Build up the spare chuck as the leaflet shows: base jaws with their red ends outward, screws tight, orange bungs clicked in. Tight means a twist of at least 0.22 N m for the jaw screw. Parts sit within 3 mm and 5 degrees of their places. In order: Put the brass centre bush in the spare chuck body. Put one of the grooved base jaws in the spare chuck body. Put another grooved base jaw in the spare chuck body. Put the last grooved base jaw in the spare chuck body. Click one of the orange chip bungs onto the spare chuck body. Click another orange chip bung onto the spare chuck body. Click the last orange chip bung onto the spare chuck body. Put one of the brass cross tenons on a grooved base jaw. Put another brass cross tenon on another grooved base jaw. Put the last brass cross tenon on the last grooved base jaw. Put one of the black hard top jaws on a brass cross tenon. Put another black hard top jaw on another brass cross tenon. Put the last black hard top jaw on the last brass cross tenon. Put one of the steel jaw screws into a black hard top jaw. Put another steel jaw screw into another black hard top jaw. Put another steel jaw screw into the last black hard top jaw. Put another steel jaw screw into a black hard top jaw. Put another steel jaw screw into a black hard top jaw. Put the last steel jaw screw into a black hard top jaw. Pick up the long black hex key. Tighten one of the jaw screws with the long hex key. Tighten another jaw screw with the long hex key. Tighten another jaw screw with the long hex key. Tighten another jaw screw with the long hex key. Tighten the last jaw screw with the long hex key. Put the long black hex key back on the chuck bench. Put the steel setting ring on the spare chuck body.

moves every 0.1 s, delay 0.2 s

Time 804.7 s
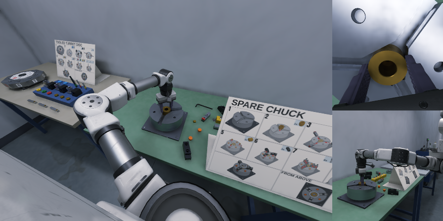C545 R502629375502600496409500458054e447562304

hold
hold
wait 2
R500494500
R501486500500501500500
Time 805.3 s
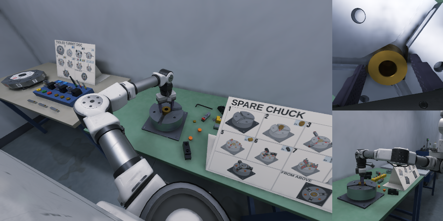C545 R502629375502600496409500458069e447563304

R507478500500509500500
R516474501500520500493
R528479502500535500500
R538487503501547500500
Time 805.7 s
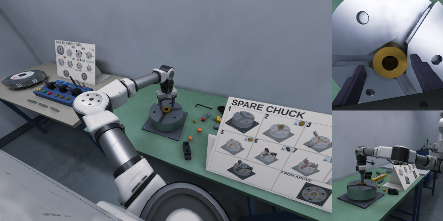C545 R503623375501600496406500465069e448560304

R543495503501554500500
R543499503501556500500
R541502504500556500500
R539505504500557500500
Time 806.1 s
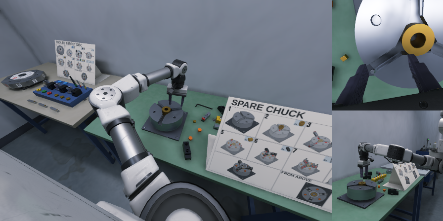C545 R519618376499600497405500532062e456560310

R538507504500557499500
R537509503500557499500
R535510503501557499500
R534512503501557499500
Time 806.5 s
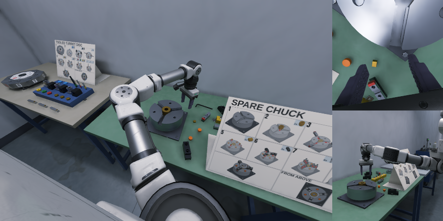C545 R535620378497600498458500591062e467563318

R532513503500557499500
R530514502500557500500
R528514501500557500500
R527514501500557499500
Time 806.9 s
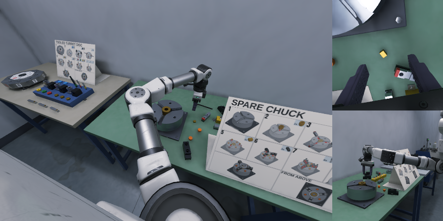C545 R549625379498600500537500593062e476568323

R526514501499557499500
R524513501500557500500
R522512499500557500500
R520511498500556500500
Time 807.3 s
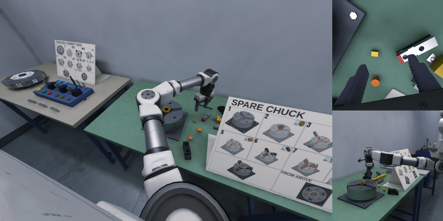C545 R560631380500600501593500537062e484573327

R518510498500556500500
R516508498500553500500
R512505498500542500500
R508503498500529500500
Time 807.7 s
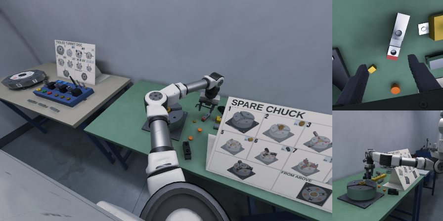C545 R568636379500600500591500458062e491576329

R504501499500516500500
hold
hold
hold
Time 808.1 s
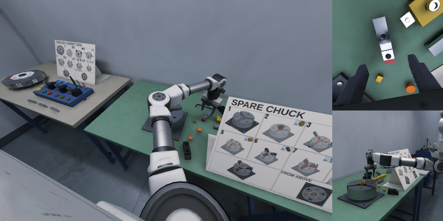C545 R571637378500600500570500429062e494577329

R503506504500499500480
R507512508
R512520512
R513524513
R510524509
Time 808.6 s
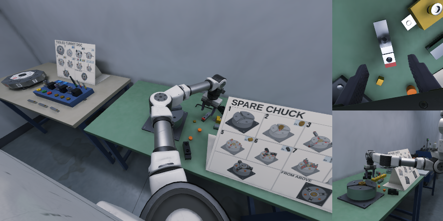C545 R572639380500600500570500429062e496579330

R504519504
R501514501
R500509501
hold
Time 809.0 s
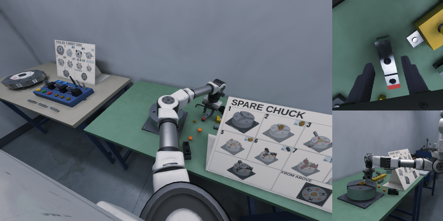C545 R576648384500600500570500429042e502583330

R500502500
hold
hold
R500500500500500500460
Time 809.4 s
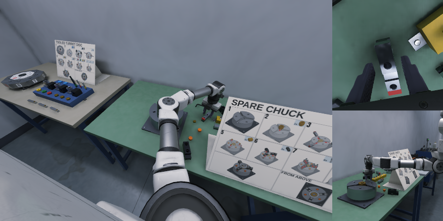C545 R576651384500600500570500429042e503584330

R500500500500500500460
R500499500500500500460
hold
R500500500500500500461
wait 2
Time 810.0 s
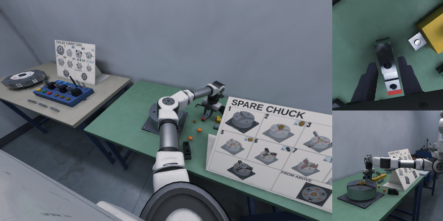C545 R576651384500600500571500429025e502584330

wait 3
R500497500
R500492500
R500480500
R500468500500499500500
R496458498500495500500
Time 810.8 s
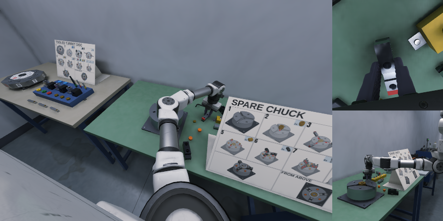C545 R576650384500600500571500429022e502584330

R489457496500488500500
R476463493500474500500
R466472491500461500500
R460478491499452500500e462491493
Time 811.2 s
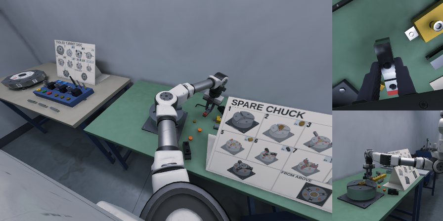C545 R574635383500600500576500435022e500576330

R459480493499447500500
R461481496499445500500
R465482499500445500500
R469483501500445500500
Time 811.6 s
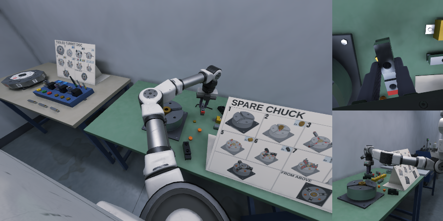C545 R559626380500600500600500493022e485572327

R472485502500445500500
R476486503500445500500
R479488503500445500500
R482491503500446500500
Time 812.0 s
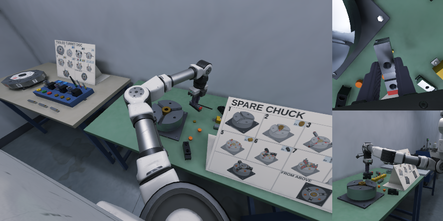C545 R546619380500600501575500566022e475567322

R486494502500449500500
R490496502500460500500
R494498501500473500500
R497499500500486499500
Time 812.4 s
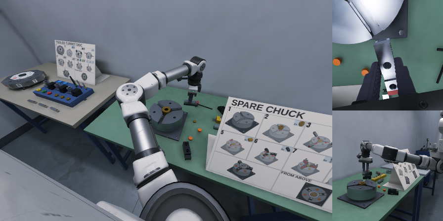C545 R538616381499600500509500600022e471563320

hold
R500498500500499500500
hold
hold
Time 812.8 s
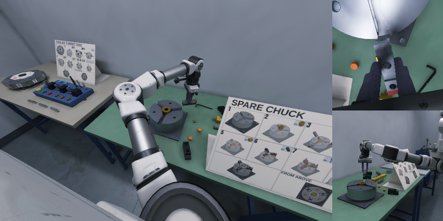C545 R536615381500600500483500599022e470562319

R502504500
R504510500
R507519501
R508524501
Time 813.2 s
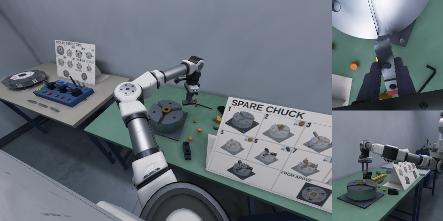C545 R537616381499600500482500598022e470562319

R507524501
R504520501
R502512500
R500507500
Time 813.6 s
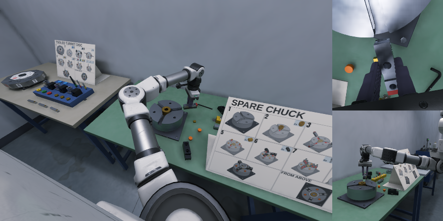C545 R539625382499600500483500598022e472566321

hold
hold
hold
hold
